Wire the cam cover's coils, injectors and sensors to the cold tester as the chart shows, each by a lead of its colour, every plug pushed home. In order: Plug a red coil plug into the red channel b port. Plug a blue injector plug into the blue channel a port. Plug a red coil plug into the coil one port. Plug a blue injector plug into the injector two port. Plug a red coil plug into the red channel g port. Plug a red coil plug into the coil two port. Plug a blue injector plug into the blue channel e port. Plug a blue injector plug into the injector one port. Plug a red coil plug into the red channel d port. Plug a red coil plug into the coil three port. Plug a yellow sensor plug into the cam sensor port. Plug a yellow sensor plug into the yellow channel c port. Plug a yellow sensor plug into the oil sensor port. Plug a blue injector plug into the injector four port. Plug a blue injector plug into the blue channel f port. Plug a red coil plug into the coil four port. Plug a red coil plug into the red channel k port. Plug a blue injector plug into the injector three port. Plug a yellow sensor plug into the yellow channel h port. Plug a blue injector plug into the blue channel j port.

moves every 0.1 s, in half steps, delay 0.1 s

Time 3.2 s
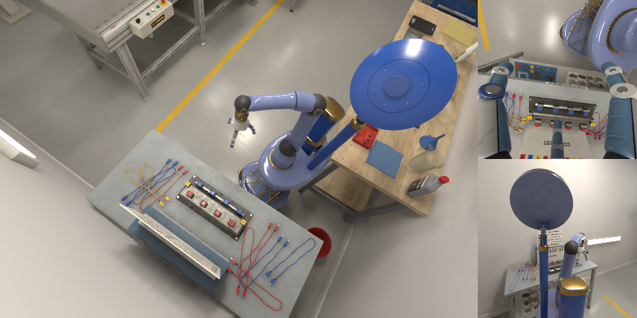C567 R521755392500600500560499420142t500418647i571541647m429541647e601698400

hold
R500494500
R500482500e500482500
R500466500e500464500
R500454500e500456500
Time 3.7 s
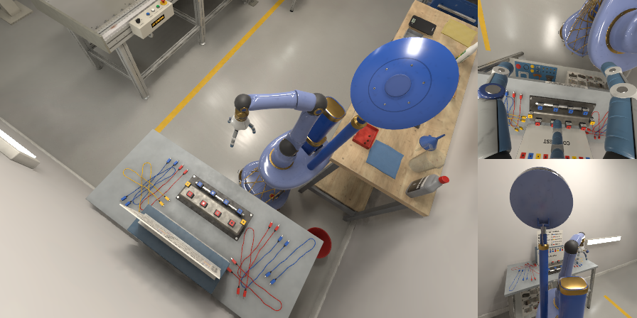C567 R521752392500600500560500420142t500418647i571541647m429541647e601696400

R500446500e500458500
R500452500e500458500
R500458500e500458500
R500460500e500458500
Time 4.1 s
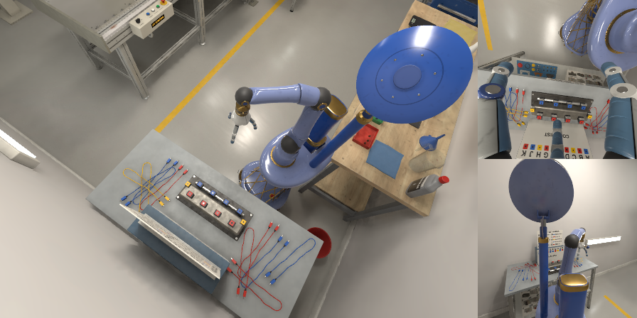C567 R521742392500600500560500420142t500418647i571541647m429541647e601687400

R500462500e500458500
R500470500e500458500
R500484500e500474500
hold
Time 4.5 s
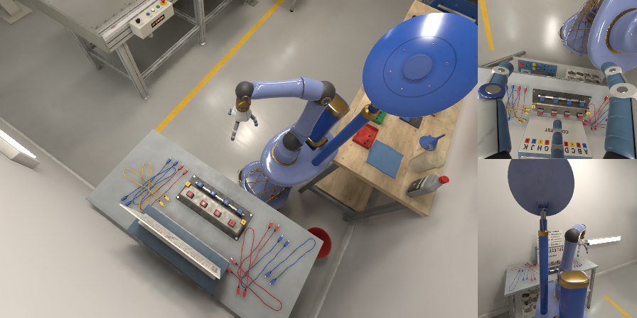C567 R521734392500600500560499420142t500418647i571541647m429541647e601678400

hold
hold
hold
B500501503
B502507513
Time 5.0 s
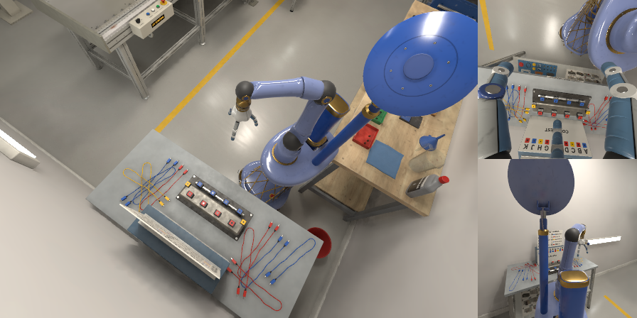C567 R521734392500600500560500420142t500418647i571541647m429541647e601677400

B505515529
B507523544
B508529556
B509532563
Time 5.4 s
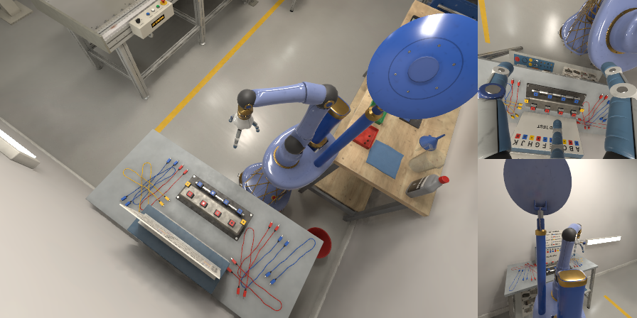C567 R523734379501600500567499425142t500418647i571541647m429541647e603677393

B509533566
B509532564
B508529556
B506523543
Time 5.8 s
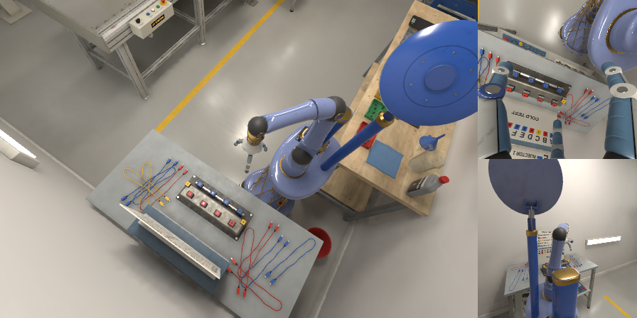C567 R534734350500600500580500440142t500418647i571541647m429541647e609677379

B504514527
B502506512
hold
hold
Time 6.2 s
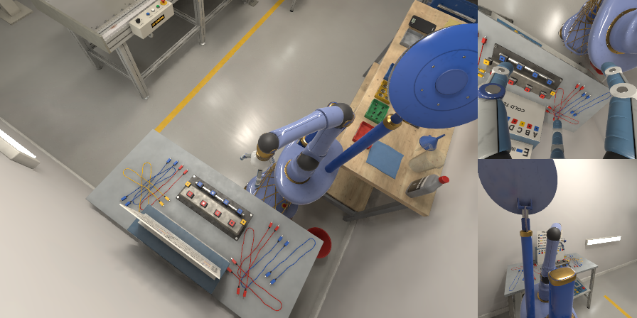C567 R541734337500600500585500447142t500418647i571541647m429541647e613677373

hold
hold
R500502498500502500500
R506518486504508498500t500506500i495497500m505497500
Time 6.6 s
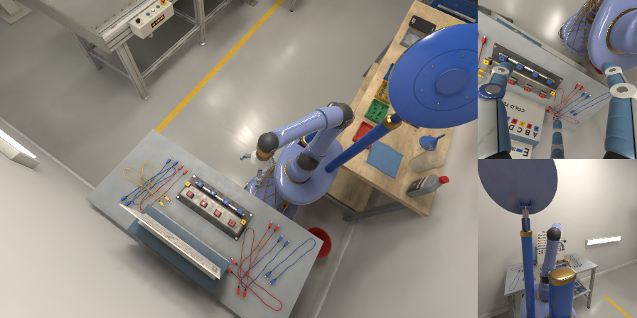C567 R541734337500600500585500447142t500418647i571541647m429541647e613677373

R512538470508516496500t500512500i490494500m510494500
R517552454514526494500t500511500i490494500m510494500
R521562444518536492500t500509499i491495499m509495499
R523570438520542492500t500506500i491495500m509495500
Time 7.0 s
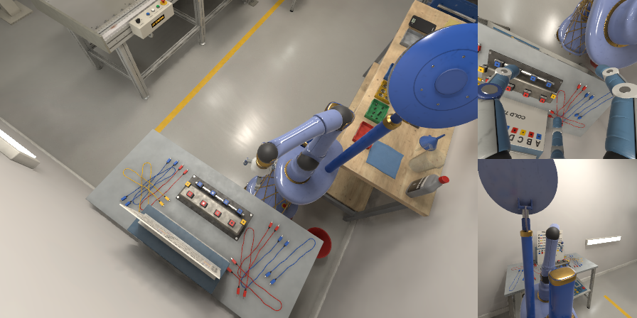C567 R544742332503600506578501437127t500429647i562536647m438536647e611676369

R525576434522544494500t500505500i490495500m510495500
R525576430524544496500t500506500i490494500m510494500
R525576428526546496500t500507500i490494500m510494500
R525576430528546498500t500508500i490494500m510494500
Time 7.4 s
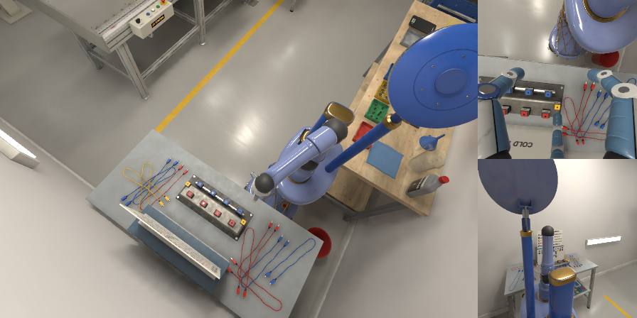C567 R549758318512597521553512416105t500436647i551530647m449530647e603676352

R525576430528544500500t500508500i490494500m510494500
R527576430528542504500t500508500i490494500m510494500
R527576430530540506500t500508500i490494500m510494500
R525576432530540506500t500509500i489494500m511494500
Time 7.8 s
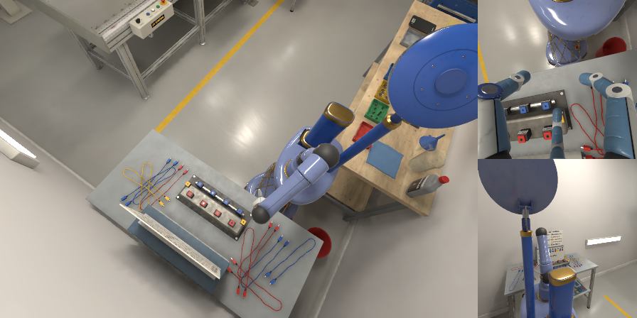C567 R555774303522590537523532408081t500446647i539523647m461523647e595683328

R525578432530540508500t500510500i489494500m511494500
R525582436532540510500t500512500i490495500m509495500
R525584440534538510500t500512500i495497500m505497500e491592402
R525584446532534512500t500512500i497498500m503498500
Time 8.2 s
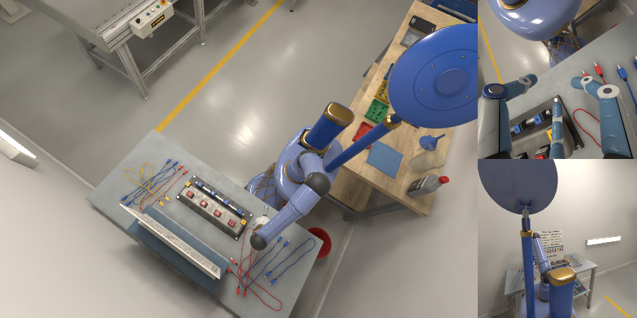C567 R561791288530580551493555417055t500457647i527516647m473516647e590698305

R523580454530532512500t500503499i498498499m502499499
R518570468526526510500t500506498i489494496m511494496
R512558480520518510500t500502500i499500500m501500500
R510550490510510506500t500504501
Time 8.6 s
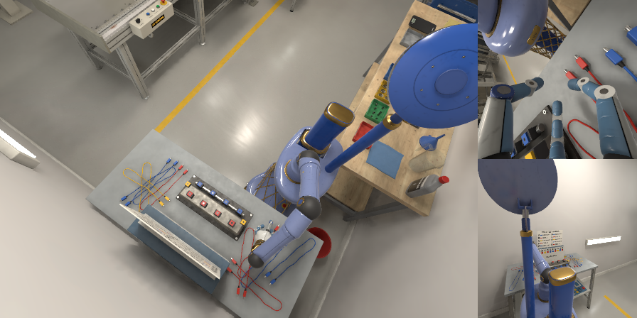C567 R566808279537569562471572437041t500467646i523513646m477513646e588719288

R508542498504506502500t500503501i505503502
R504526500t500504499i496498499m504497499
Rt500502500i501500500m499500500
hold
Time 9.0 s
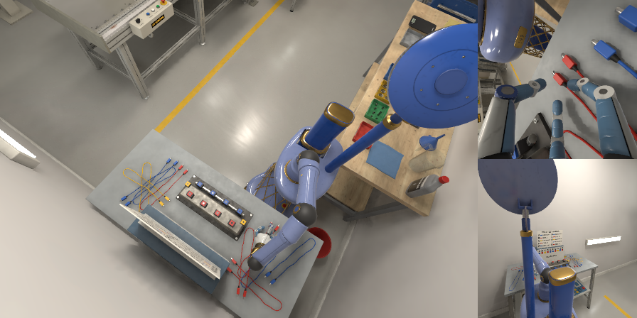C567 R568817277539566564465575444038t500472646i523514646m477514646e587727285

hold
R514504520494508494500t500502500i498499500m502499500
R526510538492516488500t500505500i496498500m504498500
R520516534492518486500t500505500
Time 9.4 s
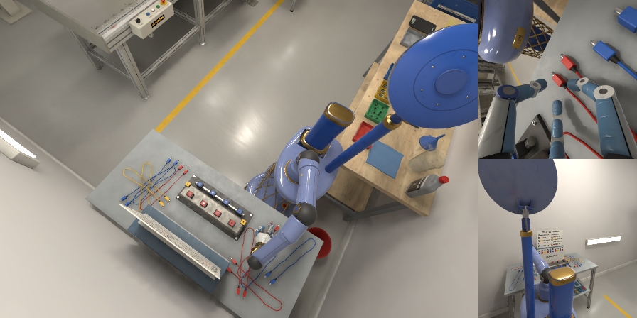C567 R569818279541567562465574443037t500473647i523513646m477513646e587725286

R510520518492514488500t500505500i496498500m504498500
R504518506496508492500t500505500i496498500m504498500
R502512502498504496500t500505500i496498500m504498500
R500508500t500505500i496498500m503499501
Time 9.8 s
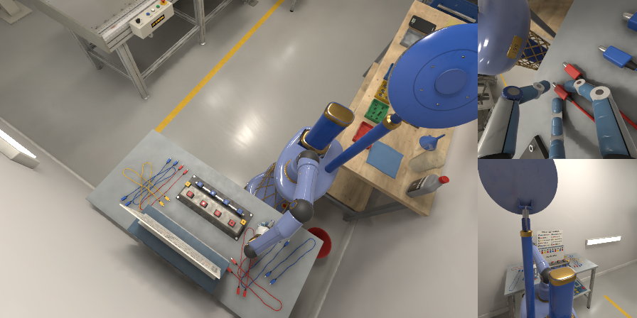C567 R572821284553566554466575443025t500479647i518511646m482509646e583724288

Rt500505500i496498500m503501501
R502502500t500505500i496498500m503501501
Rt500505500i496498500m503501501
Rt500505500i501500500m499504501
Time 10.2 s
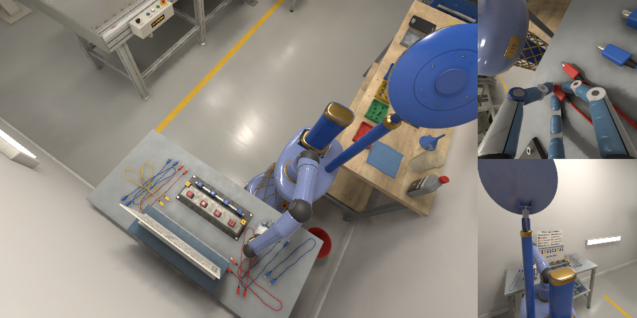C567 R572822284554566553466574443014t500485647i514508647m486505645e582725288

Rt500502499i495498498m504501499
Rt500509495i485492492m514496493
Rt500516489i475487483m523490485
Rt500520486i471484477m529487478
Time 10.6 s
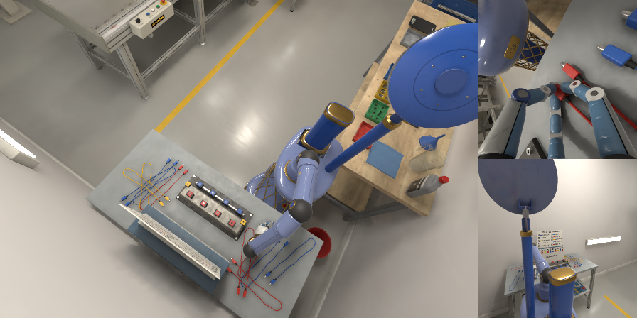C567 R572822284554566553466574443009t500490646i513507646m487504645e582725288

Ri471485476m529487477
Rt500517489i471486478m530488477
Rt500516490
R500498500
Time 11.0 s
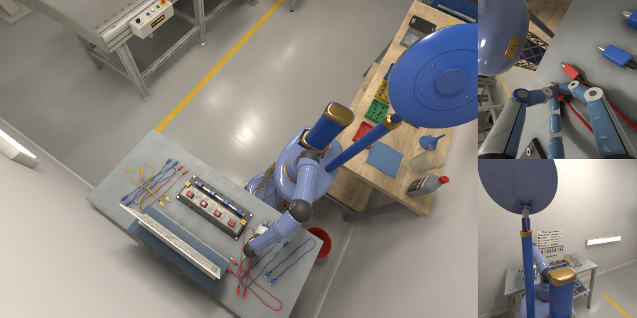C567 R572822284554565553466575443005t500494643i511505645m488502645e582725288

R498478496
R494458492498506502500e510474510
R490454490494516506500
R488456488490528506500t500515491m531489476
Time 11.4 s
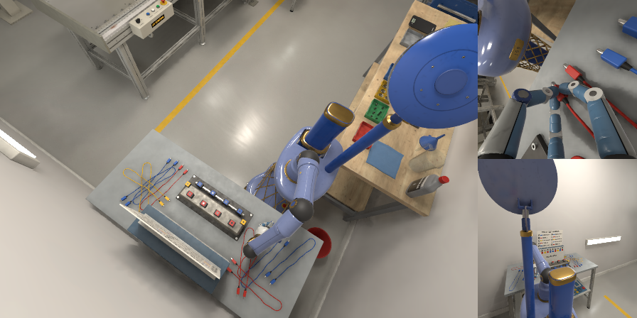C567 R572818283554566552464574443004t500494643i511505645m488502645e583722289

R482454480488540508500
R476450472488550510500
R474452466488552510500
R472454464488554508500t500514491i471487478m532489476
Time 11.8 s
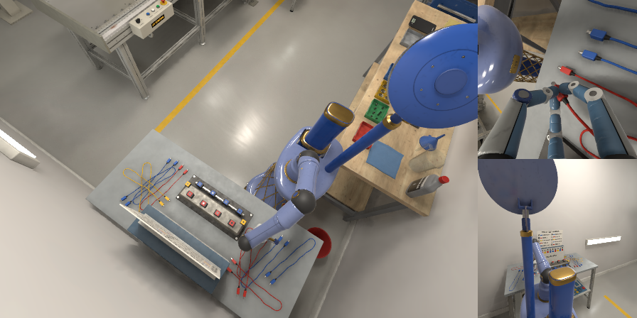C567 R568808278561573530444566450004t500494643i511505645m488502645e582712296

R470456462488556506500
R470458460490556504500
R470462460492556504500
R471464458492556502500
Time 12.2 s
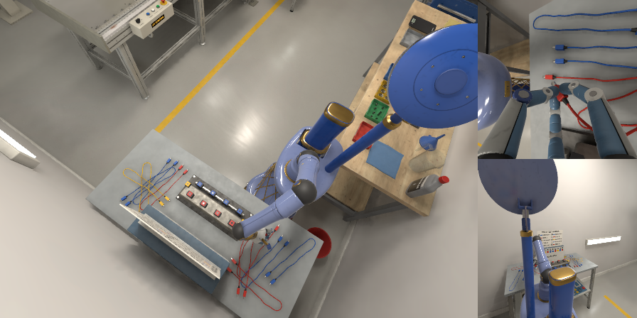C567 R562798268563578497425560473004t500494643i511505645m488502645e580704303

R471466458492556500500i470487478m532489475e508478518
R469466458492556498500
R467466458494556496500
R464464462494556496500t499513492m533490475
